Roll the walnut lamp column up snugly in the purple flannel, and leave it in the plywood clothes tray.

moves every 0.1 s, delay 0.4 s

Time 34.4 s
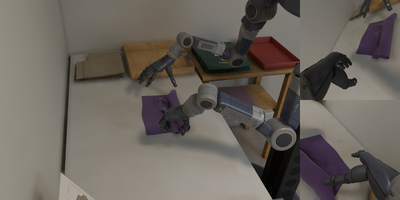C535 R515698568492600496409491459096t567491613i524620617m505647607r482645598l462622586e612677600 L528693477500600500584500446045t515483625i521423625m504423625r487423622l472420609e616677453

R520501488497496504500t509502494i500505496e514498417
R523502486496496504500t509502494i500504496e514489422
R530505483495495503500i501505495e519483438
R532505483495495504500t507502495i501506494e520481451
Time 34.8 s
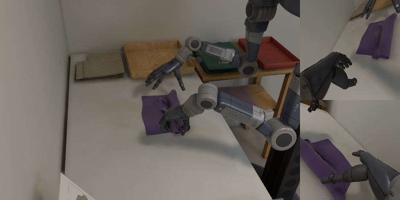C535 R524699562487599490412484455096t575492609i525626614m505652604r482645597l462623585e624682582 L528693477500600500584500446045t515483625i521423625m504423625r487423622l472420609e616677453

R532505483496494504500t509503492i501508492e520480460
R532505483496494504500t510503491i501509491
R531506483495494504500t509503492i501507493
R528512485495495504500t507503493
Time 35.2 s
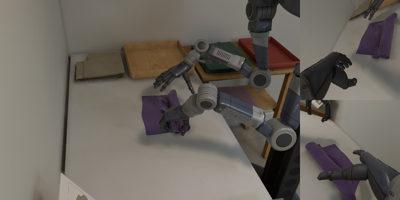C535 R534700555482597482416475452096t586495602i525631609m505653602r482645597l462623585e630678549 L528693476500600500584500446045t515483625i521423625m504423625r487423622l472420609e616677453

R524519487495496504500t508504491
R517531491497497502500t509505490e505492491
R509541495t508505489e498499498
R503540499t508505489e496504503
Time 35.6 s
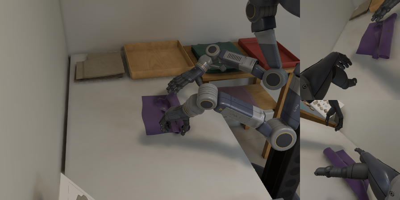C535 R547702547477594474422466447096t597499592i527642599m505653602r482645597l462623585e639668533 L528693476500600500584500446045t515483625i521423625m504423625r487423622l472420609e616677453

R501532501500500500500t507506488e495505505
R501522501t507506488
R501514500t506505488
R496509499t505505489
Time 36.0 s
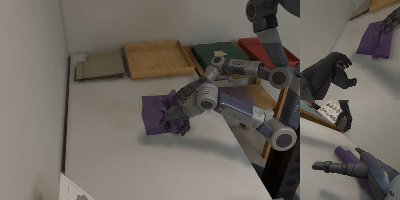C535 R554715542474592469426461445096t607504580i527643597m505653602r482645597l462623585e642664528 L528693476500600500584500446045t515483625i521423625m504423625r487423622l472420609e616677453

R490507498t504506488
R482506497t504506488
R475507495t503505489l500498503
R472507495t502504491i499496504e486513515
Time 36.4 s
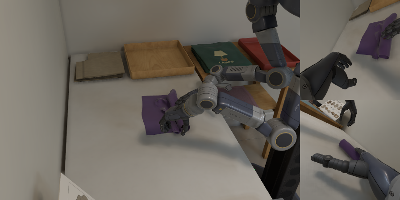C535 R554725542473591468427460445096t616511565i527643597m504656599r482646595l462624584e641666530 L528693476500600500584500446045t515483625i521423625m504423625r487423622l472420609e616677453

R473506495t502504492i498494507e485513516
R472506495i498491510e486513519
R472506495i498492509l499498502e486514522
R472506496i498493508l500499501e487515529
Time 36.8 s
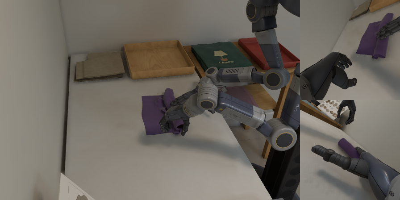C535 R546727540473591468427459445096t621518550i527647593m504655600r482646596l462625583e638670535 L528693476500600500584500446045t515483625i521423625m504423625r487423622l472420609e616677453

R472507496i499495506e488517542
R472506495i500496505e488516552
R474506496e484514569
R476508496i501497503e476508587
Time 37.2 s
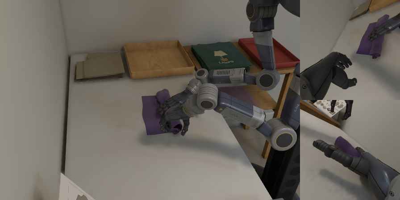C535 R534728538473591468427459445096t623522543i526645595m505654602r483645597l462623585e632675542 L528693476500600500584500446045t515483625i521423625m504423625r487423622l472420609e616677453

R476508496i501501498e464498582
R474507495i500504496e457492557
R471507494i500504496
R474505493
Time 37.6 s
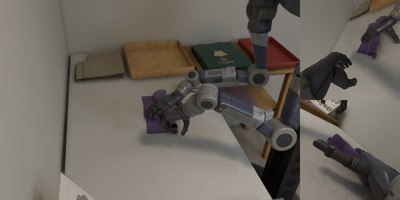C535 R521729537474591469426460445096t623522543i526641600m505654602r483645597l462623585e628682565 L528693476500600500584500446045t515483625i521423625m504423625r487423622l472420609e616677453

R482504494
R491499495
R498494497
R501484498
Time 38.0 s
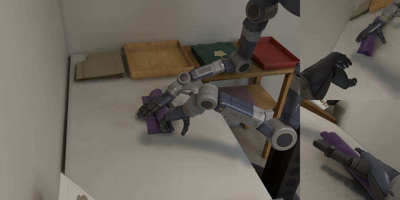C535 R509730535474592471426462445096t623522543i527643597m505654602r483645597l462623585e612680592 L528693476500600500584500446045t515483625i521423625m504423625r487423622l472420609e616677453

R502471498
R511468500
R525473504
R532484506
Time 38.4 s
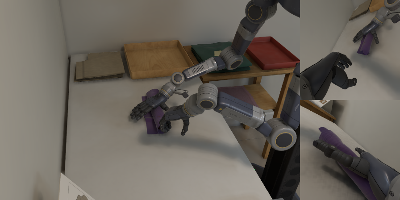C535 R504729534475592470426462445096t623522542i527643597m505654602r483645597l462623585e604677595 L528693476500600500584500446045t515483625i521423625m504423625r487423622l472420609e616677453

R532495506
R530501505
R529502504e531497422
R533503505e525489433
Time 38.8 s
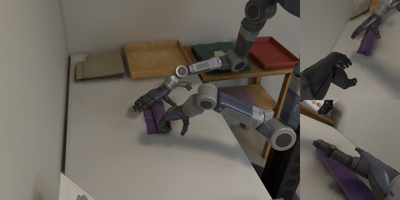C535 R508718535474592469426461445096t623522542i527643597m505654602r483645597l462623585e613680592 L528693476500600500584500446045t515483625i521423625m504423625r487423622l472420609e616677453

R533505505e520487453
R524504505e512491473
R514503503e506495488
hold
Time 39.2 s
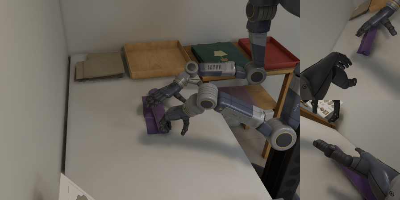C535 R521716537473591469426460446096t623522542i527643597m505654602r483645597l462623585e628682563 L528693476500600500584500446045t515483625i521423625m504423625r487423622l472420609e616677453

hold
hold
R502500500
hold
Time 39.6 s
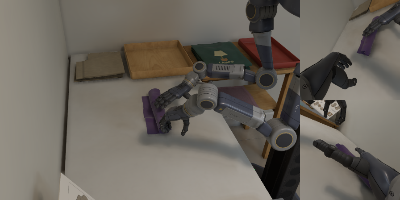C535 R531718538474591469426460445096t623522542i527643597m505654602r483645597l462623585e634677548 L528693476500600500584500446045t515483625i521423625m504423625r487423622l472420609e616677453

hold
R502503501
R503508501
R505514501
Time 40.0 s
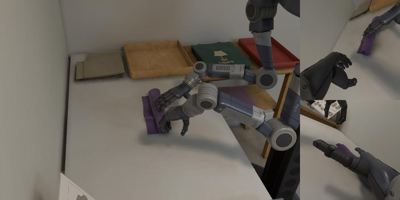C535 R531718538474592469426461445096t623522542i527643597m505654602r483645597l462623585e635677548 L528693476500600500584500446045t515483625i521423625m504423625r487423622l472420609e616677453

R505517501
R504515501
R501510500
R496508499m499497503l499499501
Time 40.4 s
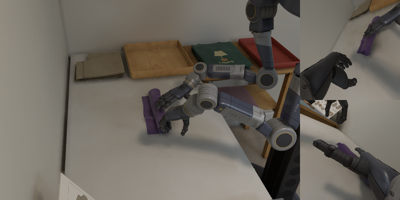C535 R532720538474592469426461445096t623522542i527643597m505654602r483645597l462623585e635677548 L528693476500600500584500446045t515483625i521423625m504423625r487423622l472420609e616677453

R490507498m499495507l497497503
R482507496m499492509r500497504l496495505e487510522
R476507495m499490511r500495506l496492508
R475508496m500497503r500497503l500496505
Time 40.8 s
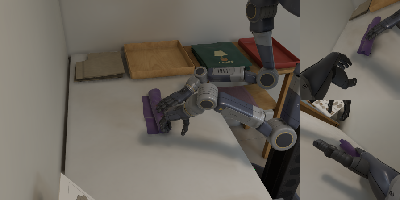C535 R533725538473591469427460445096t623522542i527643597m505656599r482647595l462624583e635677548 L528693476500600500584500446045t515483625i521423625m504423625r487423622l472420609e616677453

R476510496m501502497r501500500l502500500
R478512496m501504494r500502498l503502498
R478512497m501502497r500502498l502502498
R476510496
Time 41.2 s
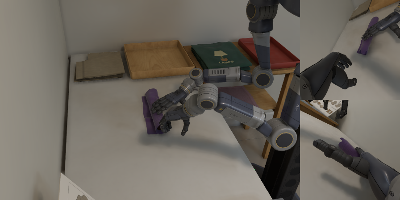C535 R525725537472590468427458446096t623522542i527645595m503655600r482644598l459622585e631680557 L528693476500600500584500446045t515483625i521423625m504423625r487423622l472420609e616677453

R475509495
R474509495m499499501
R474509495i499497504
R475510495
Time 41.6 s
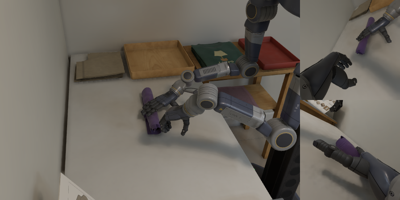C535 R514727535473591468427459445096t623522542i528647593m505658596r483645598l461623585e620682586 L528693476500600500584500446045t515483625i521423625m504423625r487423622l472420609e616677453

R475509495
R475508495
R476507495
R482506496
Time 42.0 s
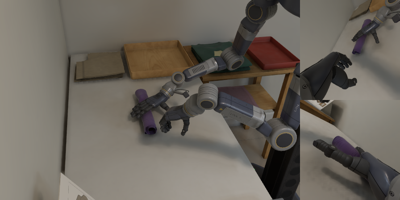C535 R502728534473591468427459445096t623522542i527646593m505656599r483645598l462623585e603677595 L528693476500600500584500446045t515483625i521423625m504423625r487423622l472420609e616677453

R488505497e484493493
R495500498
R500492499
R502476499
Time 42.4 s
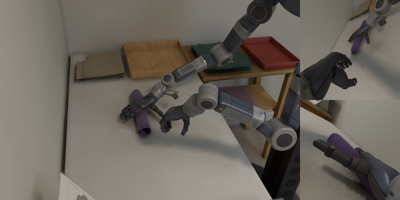C535 R490729532474591469426460445096t623522542i527644596m504654601r483645598l462623585e589672594 L528693476500600500584500446045t515483625i521423625m504423625r487423622l472420609e616677453

R502461499
R503455500
R502457500
R501468500
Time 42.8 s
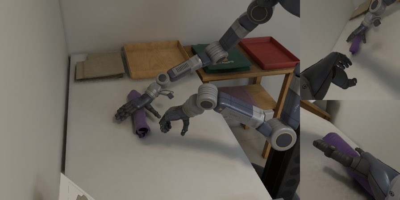C535 R486728531475592470426461445096t623522542i527643597m504654601r483645598l462623585e584670595 L528693476500600500584500446045t515483625i521423625m504423625r487423622l472420609e616677453

R501480499e495494506
R501491499
R501497500
hold
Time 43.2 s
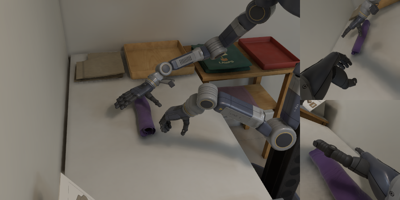C535 R487711531474592469426461445096t623522542i527643597m504654601r483645598l462623585e584666602 L528693476500600500584500446045t515483625i521423625m504423625r487423622l472420609e616677453

hold
hold
hold
hold
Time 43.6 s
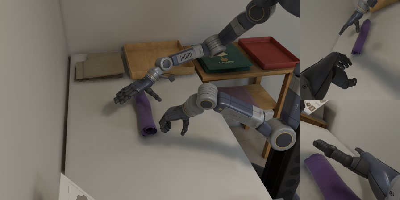C535 R487706531474592469426461445096t623522542i527643597m504654601r483645598l462623585e584665604 L528693476500600500584500446045t515483625i521423625m504423625r487423622l472420609e616677453

hold
hold
hold
hold
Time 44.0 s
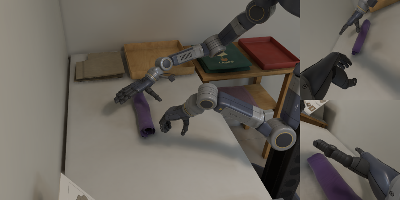C535 R487706531474592469426461445096t623522542i527643597m504654601r483645598l462623585e584665604 L528693476500600500584500446045t515483625i521423625m504423625r487423622l472420609e616677453

R503498500501502498500t491487528i496470523m500467522r505455524l508485515
R505497500503505496500t470477554i494451528m500440524r505451524l511473521
R507495500505508494500t443476567r504459516
R509493500506510493500t417487555r501489502
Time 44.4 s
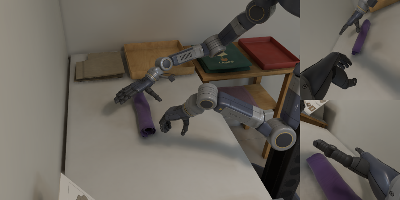C535 R487706531474592469426461445096t623522542i527643597m504654601r483645598l462623585e584665604 L528693476500600500584500446045t515483625i521423625m504423625r487423622l472420609e616677453

R509492500507512492500t420494531i500492502m500503500r500496500
R510493500508513491500t450509513i500492501m500504500l501499501
R509493501508513491500t476500501i500500501m500498500r500498500l500502499
R509494502507513491500t493501499i500502500m500496500l501500500
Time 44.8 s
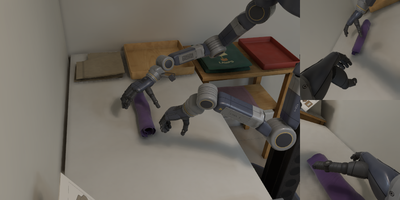C535 R488705531478594474421467449087t596500594i521601624m504602626r487599621l471600604e584666603 L528693476500600500584500446045t515483625i521423625m504423625r487423622l472420609e616677453

R509493502507513492500t497498498m500495500
R509494501507512492500t499501500i500499500m500499500
R507495501506509493500t500513502i500493501m500496500
R505496501504506495500t500501500i500501500m499500500
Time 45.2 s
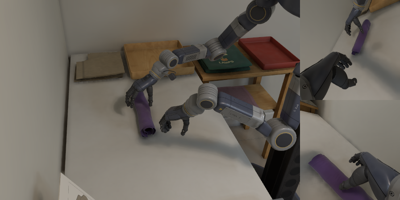C535 R493702532487598488409484462081t518500626i521591626m504599625r487595621l472597606e583667598 L528693476500600500584500446045t515483625i521423625m504423625r487423622l472420609e616677453

R503498500502503498500t500507500i500498500m500498500
Rt500510500i500496500m500497500
R501499500t500496499i500502500m500501500
hold
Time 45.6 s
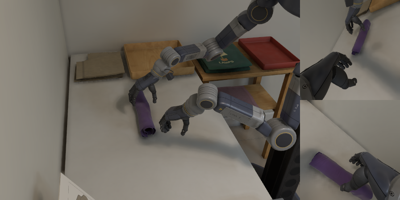C535 R496700533498600498402498478079t515500625i521592626m504595625r487595621l473593608e578665595 L528693476500600500584500446045t515483625i521423625m504423625r487423622l472420609e616677453

R501500500t500493499i500503499m499500500r500496500l499500500
R501504500500501500500t500504500i500497500m500497500
R501510500t500502500i500499500r500497500l499501500e500500500
R501518500500502500500t500506500i500498500e502502499
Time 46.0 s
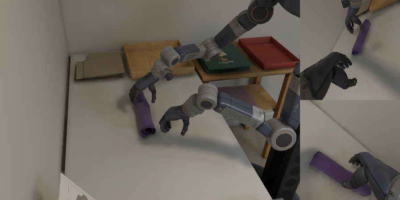C535 R497700533500600500402500481067t515509626i521589626m504593625r487595621l473593608e577665594 L528693476500600500584500446045t515483625i521423625m504423625r487423622l472420609e616677453

R501525501500502500500t500514500i500493500m500496500
R502529500t500501500i500501500m500499500
R501527500t500494500i500502500
R501521500m500502500
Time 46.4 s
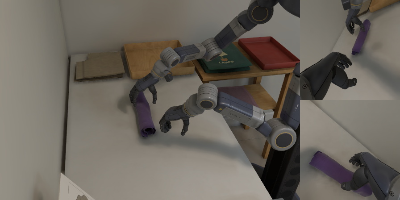C535 R497702533500600500402500482072t515504625i521591626m504592626r487592621l473591609e577665594 L528693476500600500584500446045t515483625i521423625m504423625r487423622l472420609e616677453

R501513500
R501505500
R501501500
hold
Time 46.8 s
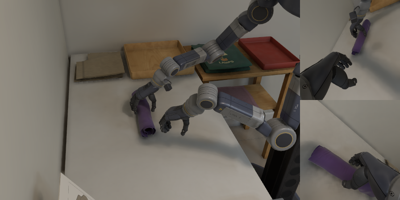C535 R497713533501600500401501483067t515508625i521590626m504590626r487592621l472593608e580668592 L528693476500600500584500446045t515483625i521423625m504423625r487423622l472420609e616677453

hold
Rt500502500i500498500m500496500r500495500l500496501
Rt500510500i500490500m500488500r500487500l500488501
Rm500488500l500488501
Rt500509500i500490500m500488500r500488500l500488500
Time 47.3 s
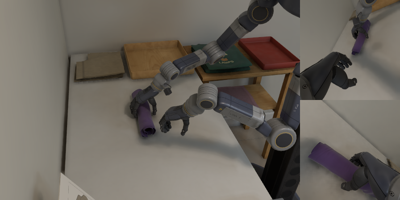C535 R497717533500600500401500483073t515503625i521591626m504591626r487592621l472593608e581668592 L528693476500600500584500446045t515483625i521423625m504423625r487423622l472420609e616677453

Rt500508500i500489500m500488500r500488500l500488500
Rt500509500i500488500m500489500r500489500l500495500
Rt500510500i500494500m500494500r500495500l500495500
Rt500508499i500496499m500498499r500496500l500496500
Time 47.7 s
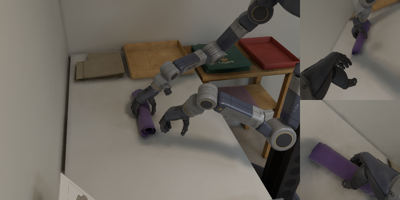C535 R497717533500600500401500483055t515511625i521582626m504580626r487580621l472581609e581668592 L528693476500600500584500446045t515483625i521423625m504423625r487423622l472420609e616677453

Ri500494499m500496499r500493500l500493500
Rt500515497i500489498m500493498l500494500
Rt501521496i500487498m500492498
Rr501496499
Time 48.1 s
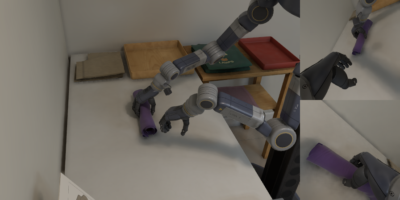C535 R497717533500600500401500483042t515515625i521573626m504571626r487571622l472572609e581668592 L528693476500600500584500446045t515483625i521423625m504423625r487423622l472420609e616677453

Rr501496499
Ri499488497m500494498
Rl500498500
Rt499522496m501493498
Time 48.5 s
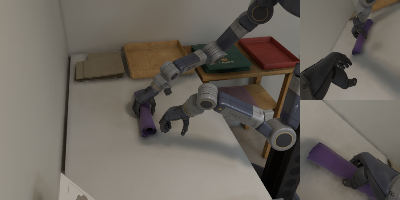C535 R497717533500600500401500483040t517515625i521570626m504569625r487567622l472566609e581668592 L528693476500600500584500446045t515483625i521423625m504423625r487423622l472420609e616677453

Ri500488497
hold
Rr500496499
hold
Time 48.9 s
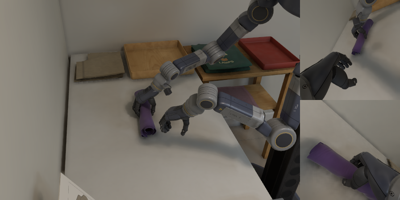C535 R497717533500600500401500483040t517515625i520570626m503569625r488567622l472565609e581668592 L528693476500600500584500446045t515483625i521423625m504423625r487423622l472420609e616677453

hold
R501493500
R502485502500501500500
R502473510500503500500e497495508
R502463518500504500500
R502459528500506500500
R503462537500508500500
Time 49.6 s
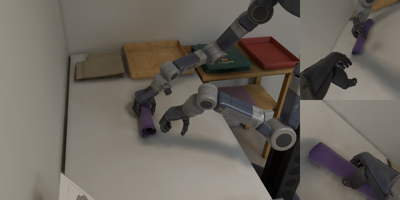C535 R497716533500600500401500483040t517514625i521570626m504568625r487567622l472565609e580668592 L528693476500600500584500446045t515483625i521423625m504423625r487423622l472420609e616677453

R503472545500509500500
R504483549500509500500e514502518
R504492552500508500500e517503518
R503497554501508500500e519503515
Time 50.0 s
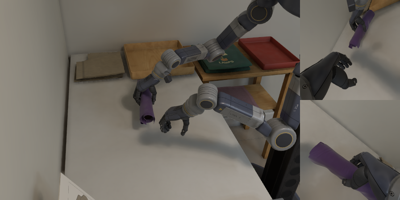C535 R498703540500600500401500489040t517514625i521570626m504568625r487567622l472565609e581667596 L528693476500600500584500446045t515483625i521423625m504423625r487423622l472420609e616677453

R503498554501508500500
R503499554500508500500
R503499554500508500500
R503499553500508499500e512499511
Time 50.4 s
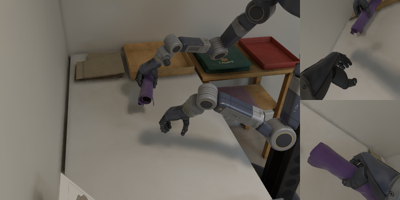C535 R499695561500600499400500503040t517514625i521570626m504568625r487567622l472565609e588668603 L528693476500600500584500446045t515483625i521423625m504423625r487423622l472420609e616677453

R503498553501509499500e510497512
R503498554501509500500e509497511
R503498554501508500500e508497511
R503499554500508500500e506495511
